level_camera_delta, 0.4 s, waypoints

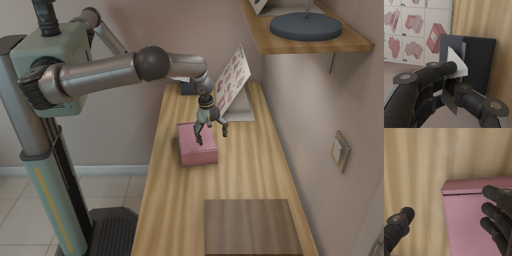R 53 755 1028, 14 99 0, -99 14 -10, 85, tips 0 -52 145, 23 50 147, 0 50 147, -23 50 147. L -142 789 1713, 91 38 -14, -38 92 1, 0, tips 0 4 143, 23 1 144, 0 -8 147, -23 -3 144. Base. Camera 903, -2 57 82, 100 4 0

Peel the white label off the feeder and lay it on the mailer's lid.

R500500500500500500501t500500500i500500500m500500500r500500500 L465431502499499500500t500494497i500500500m500510496r500501499 B500500500
